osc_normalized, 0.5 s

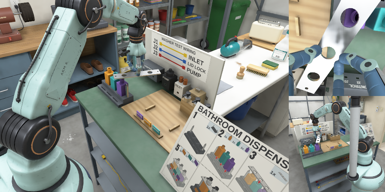R 574 121 173, -1 0 -100, 60 80 0, 23, tips 0 -37 148, 8 8 148, -7 8 148. Base. Camera -121 -491 679, 63 51 -59, 63 -78 1

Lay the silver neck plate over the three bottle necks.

[-0.033, 0.142, 0.026, -0.003, -0.004, -0.521, 0.88, 0.000, 0.000, 0.000, 0.000, 0.000, 0.000, 0.000, 0.000, 0.000, 0.000, 0.000, 0.000]
